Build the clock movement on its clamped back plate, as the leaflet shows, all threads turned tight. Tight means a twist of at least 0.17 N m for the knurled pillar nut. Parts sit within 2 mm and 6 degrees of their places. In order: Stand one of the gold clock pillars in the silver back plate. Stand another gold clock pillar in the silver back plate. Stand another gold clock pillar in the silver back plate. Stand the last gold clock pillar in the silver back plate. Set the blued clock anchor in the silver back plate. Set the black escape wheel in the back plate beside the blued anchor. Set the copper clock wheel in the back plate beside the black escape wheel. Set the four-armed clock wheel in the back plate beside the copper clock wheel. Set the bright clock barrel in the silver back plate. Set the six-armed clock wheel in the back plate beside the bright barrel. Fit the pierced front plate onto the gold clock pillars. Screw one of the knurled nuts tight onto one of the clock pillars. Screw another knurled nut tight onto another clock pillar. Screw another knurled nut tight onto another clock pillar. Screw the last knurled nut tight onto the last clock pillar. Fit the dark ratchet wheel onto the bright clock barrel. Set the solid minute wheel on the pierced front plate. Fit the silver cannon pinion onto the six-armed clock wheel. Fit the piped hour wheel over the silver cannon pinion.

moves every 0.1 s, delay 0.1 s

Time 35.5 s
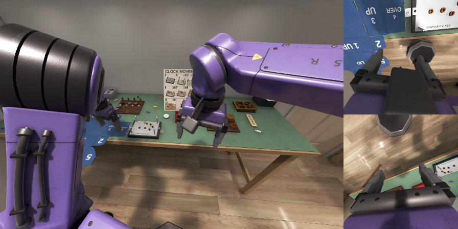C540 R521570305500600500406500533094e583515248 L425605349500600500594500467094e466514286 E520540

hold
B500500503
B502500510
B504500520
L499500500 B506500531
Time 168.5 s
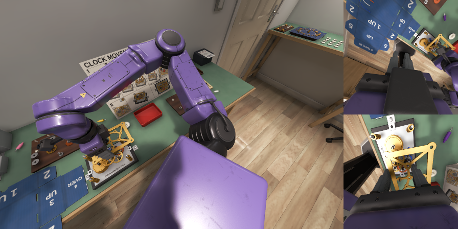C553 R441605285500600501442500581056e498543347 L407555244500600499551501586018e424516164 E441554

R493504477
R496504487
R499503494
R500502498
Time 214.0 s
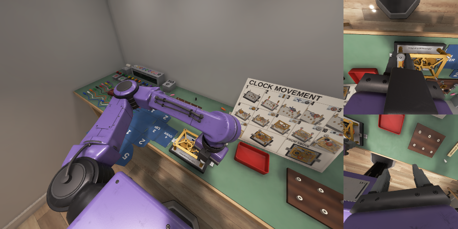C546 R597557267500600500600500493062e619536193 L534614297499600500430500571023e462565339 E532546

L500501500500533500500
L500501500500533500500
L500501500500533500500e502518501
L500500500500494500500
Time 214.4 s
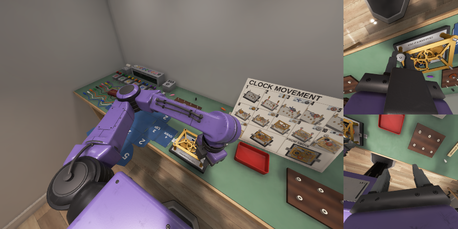C546 R597557267500600500600500493062e619536193 L534614297499600500457500590023e463569339 E532546

hold
hold
hold
hold
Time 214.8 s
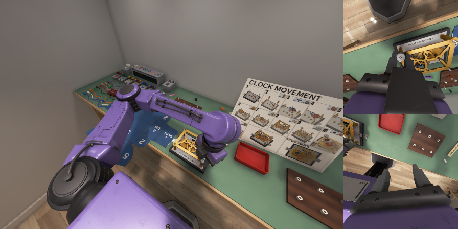C546 R597557267500600500600500493062e619536193 L534614297500600500453500588023e463569339 E532546

L500500500500505500500
L500500500500511500500
L500500500500515500500
L500500500500516500500
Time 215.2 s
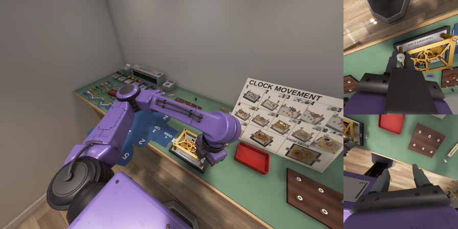C546 R597557267500600500600500493062e619536193 L534614297500600500456500590023e463569339 E532546

L500500500500512500500
hold
hold
hold
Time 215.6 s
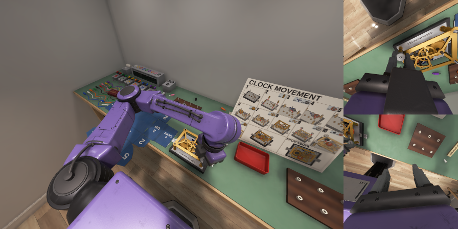C546 R597557267500600500600500493062e619536193 L534614297500600500470500595023e463571339 E532546

hold
L499500500500504500500
L499500500500508500500
L499500500500511500500
L500500500500512500500e502508500
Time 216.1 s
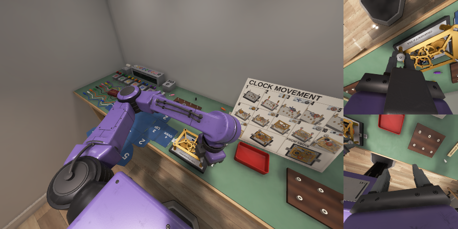C546 R597557267500600500600500493062e619536193 L534614297500600500473500596023e463571339 E532546

L500500500500509500500
hold
hold
hold
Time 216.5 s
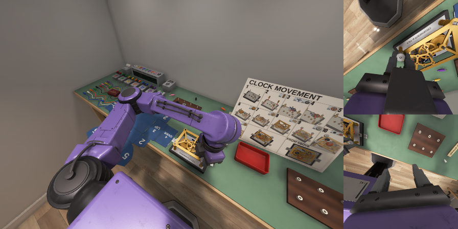C546 R597557267500600500600500493062e619536193 L534614297500600500483500599023e463573339 E532546

L500500500500501500510
L500500500500501500507
L500499500
hold
hold
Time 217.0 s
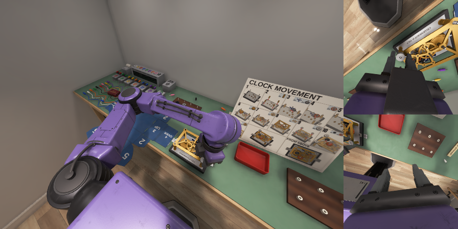C546 R597557267500600500600500493062e619536193 L534614297500600500484500599030e463573339 E532546

hold
L500499500
L499497500
L499493500
L499487501
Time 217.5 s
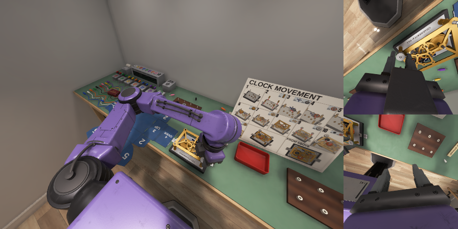C546 R597557267500600500600500493062e619536193 L534613297500600500484500599030e463572339 E532546

L499481503500499500500
L496478510500497500500
L493478518500494500500
L488481530500490500500
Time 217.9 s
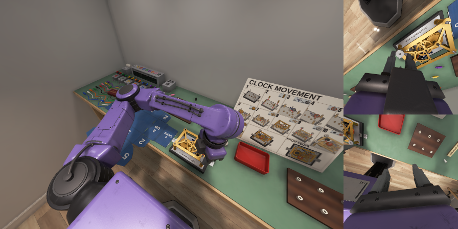C546 R597557267500600500600500493062e619536193 L533608298500600500483500599030e462568339 E532546

L484486541500487500500e467496502
L479494554500484500500e460503501
L475502564500481500500e455508499
L472508572500478501500e455510497
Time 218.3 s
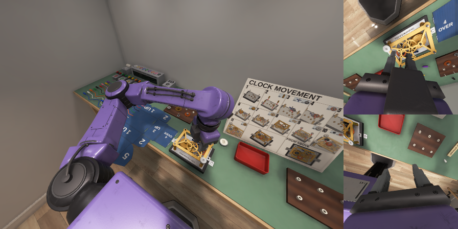C546 R597557267500600500600500493062e619536193 L529603310500600500470500595030e452566340 E532546

L470511575500477500503e457512495
L470512576501476500500e461511494
L470514576501477500500e469512494
L470515577501476501500e474511494
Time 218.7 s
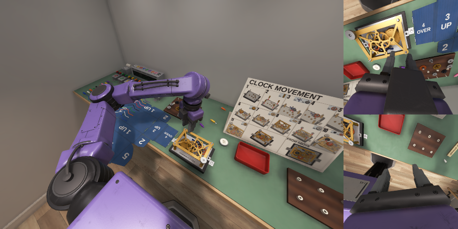C546 R597557267500600500600500493062e619536193 L520605331500600499449501586033e437569338 E532546

L470517577500477501500e481510495
L470519576501477500500e487510497
L471521574501477500500e493512497
L473523570501478500500
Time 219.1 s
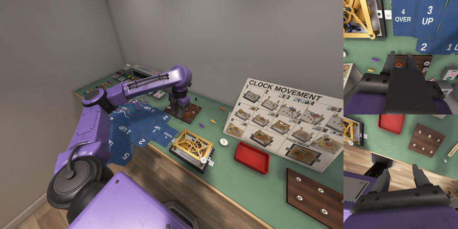C546 R597557267500600500600500493062e619536193 L509611359500600499426500567033e430573336 E532546

L475523564501480500500
L480522553501484500500
L484520543501487500500
L489515530501491500500
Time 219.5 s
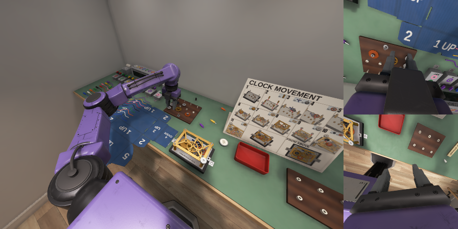C546 R597557267500600500600500493062e620536193 L500619381500600499412500548033e431577336 E532546

L493511520501494500500
L497506511501497500500
hold
hold
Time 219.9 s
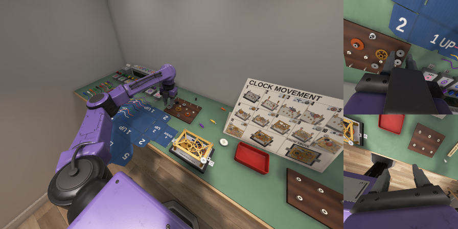C546 R597557267500600500600500493062e620536193 L497623389500600499408500540033e432578337 E532546

hold
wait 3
L500501499500498500500
L501502499500497500500
L501504499500496500500
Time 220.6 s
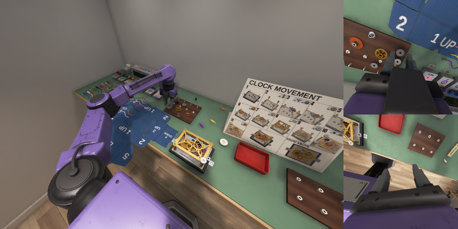C546 R597557267500600500600500493062e620536193 L497623390500600500408500540033e432578337 E532546

L501507500500495500500
L500509500500495500500
L500511500500495500500
L500511499500496500500
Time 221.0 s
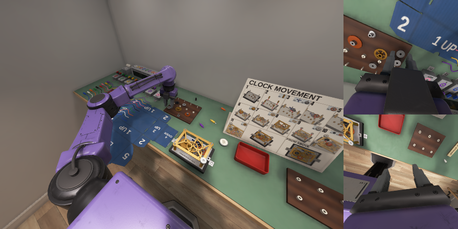C546 R597557267500600500600500493062e619536193 L497625390500600500406500535033e432578337 E532546

L500510499500497500500e499507499
L500508500
L500506500
hold
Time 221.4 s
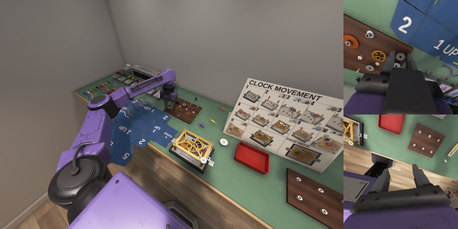C546 R597557267500600500600500493062e619536193 L497629389500600500405500531033e432580337 E532546

hold
hold
L500500500500500500467
hold
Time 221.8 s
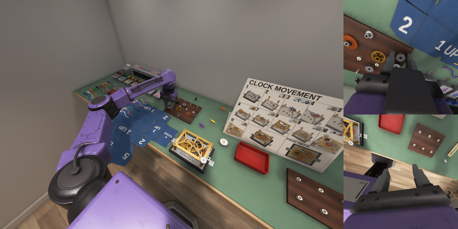C546 R597557267500600500600500493062e619536193 L497629390500600500405500531033e432580337 E532546

hold
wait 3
L500497500
L500492500
L500484500
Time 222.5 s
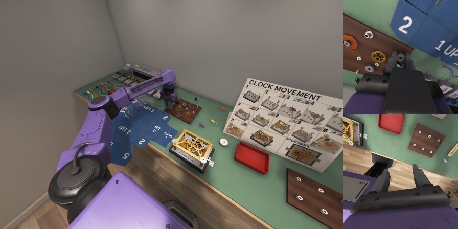C546 R597557267500600500600500493062e619536193 L497629390500600500405500531023e432580337 E532546

L500476499500499500500
L501468498500497500500
L503463496500494500500
L507461490500488500500
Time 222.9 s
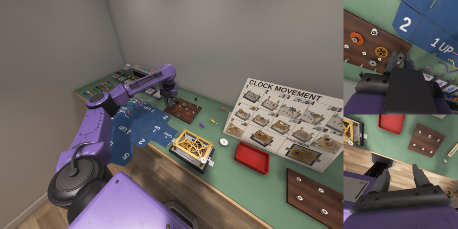C546 R597557267500600500600500493062e619536193 L497622389500600500404500530023e432577337 E532546

L511464484500479500500e503483501
L516471475500468500500e503484501
L521479468500458500500e502485500
L526489460500448500500e503483500
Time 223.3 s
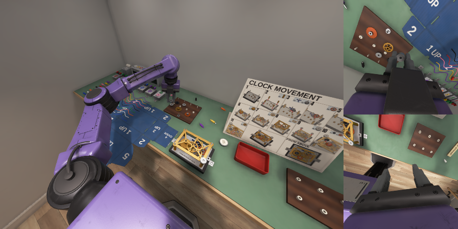C546 R597558267500600500600500493062e620536193 L501610384500600500400500503023e433572337 E532546

L530495455500440500500e505483500
L532499451499434500500e508481500
L533501450499432500500e511480500
L534502449499431500500e514479500
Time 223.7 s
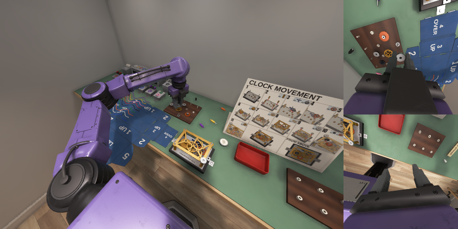C546 R597557267500600500600500493062e620536193 L511608369500600501421500439023e434566337 E532546

L534502449499431500500e518477500
L534502449499431500500e521475499
L534502449500431500500e523474498
L534502449500431500500e526473496
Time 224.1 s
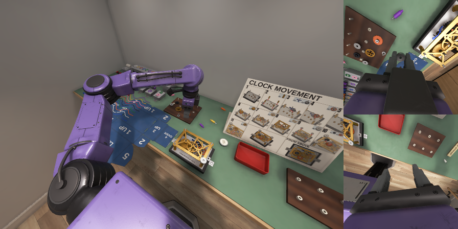C546 R597557267500600500600500493062e619536193 L523609352499600500487500401023e440558337 E532546

L534501449500431500500e529471494
L533502449500431499500e532469491
L533502450500432499500e534468488
L531502452500435499500e535468485
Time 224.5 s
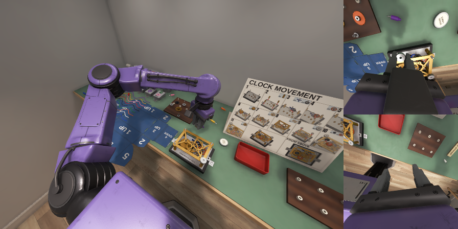C546 R597557267500600500600500493062e619536193 L534609335499600500562501421023e449549335 E532546

L529501456499440499500e535470483
L525501462499449499500e531474483
L521500470500458500500e526479485
L515500478500470500500
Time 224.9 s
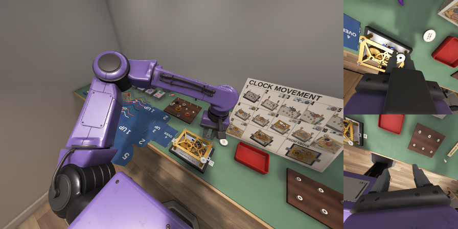C546 R597557267500600500600500493062e619536193 L544610321500600500597500476023e461538330 E532546

L510500485500479500500
hold
hold
hold
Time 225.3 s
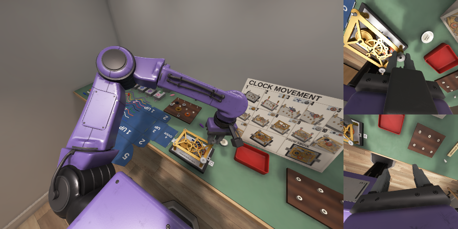C546 R597557267500600500600500493062e619536193 L547610316500600500600500499023e467534327 E532546

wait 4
L500500500
L500501500
L500503500
L500505500
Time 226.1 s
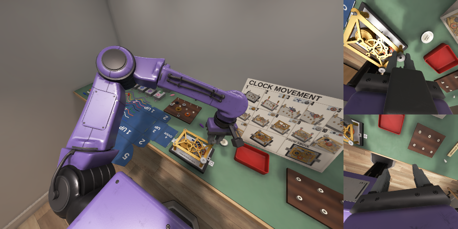C546 R597557267500600500600500493062e620536193 L547610316500600500600500500023e467534327 E532546

L500506500
L499507500
L499507500
L499507500
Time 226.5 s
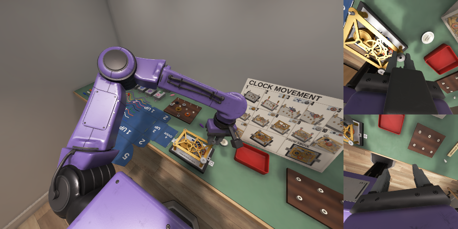C546 R597557267500600500600500493062e620536193 L547612316500600500600500500023e467535327 E532546

L500506500
hold
hold
hold
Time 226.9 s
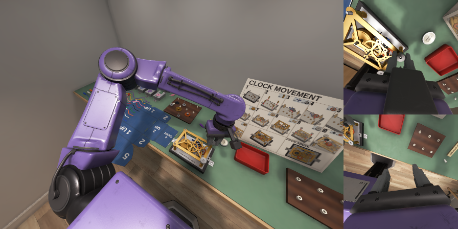C546 R597557267500600500600500493062e620536193 L547614316500600500600500500023e467535327 E532546

L500502500500514500500
L500501500500530499500e497515509
L500501500500550500500
L500501500500564500500e496529516
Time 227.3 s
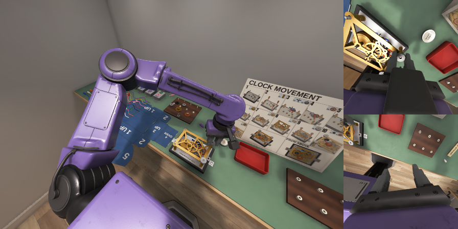C546 R597557267500600500600500493062e620536193 L547613316500600500600500493023e467537328 E532546

L500501500500573500500
L500501500499576500500e497531515
L500501500499577500500e497532514
L500501500499577500500
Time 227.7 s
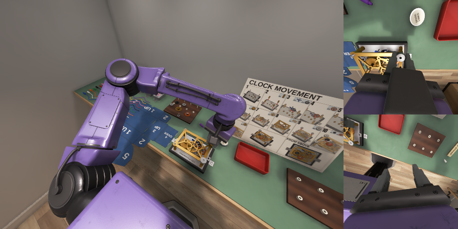C546 R597557267500600500600500493062e619536193 L547613316500600500562500422023e466545333 E532546

L500501500500577500500e501531510
L500501500500577500500
L500501500500577500500e501532508
L500501500500577500500
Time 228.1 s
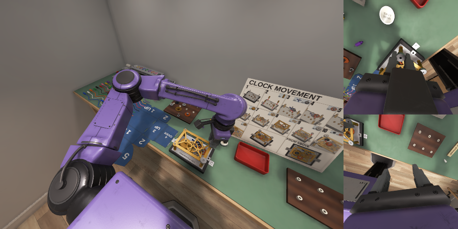C546 R597557267500600500600500493062e619536193 L547613316500600500479500402023e466555336 E532546

L500501500499576500500e503532505
L500501500499576500500
L500501500500577500500e503533503
L500501500500577500500
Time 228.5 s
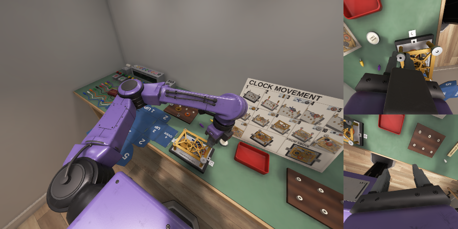C546 R597557267500600500600500493062e619536193 L547613316500600500412500453023e467565338 E532546

L500501500500577500500e505533500
L500501500500577500500
L500501500500577500500e505532498
L500501500500577500500e507533496
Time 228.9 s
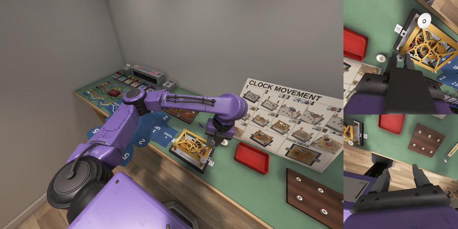C546 R597557267500600500600500493062e619536193 L547614316500600500408500538023e468575339 E532546

L500501500500577500500
L500501500500577500500e506521496
L500501500500577500500e502512498
L500501500500577500500e502503499
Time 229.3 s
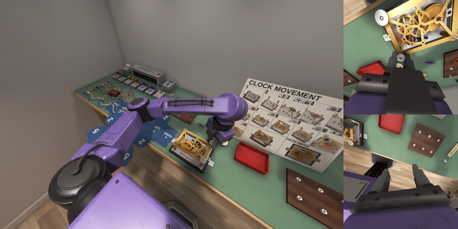C546 R597557267500600500600500493062e619536193 L547614316500600500471500596023e470584337 E532546

L500501500500577500500e502503499
L500501500500575500500
L500501500500567500500
L500501500500553500510
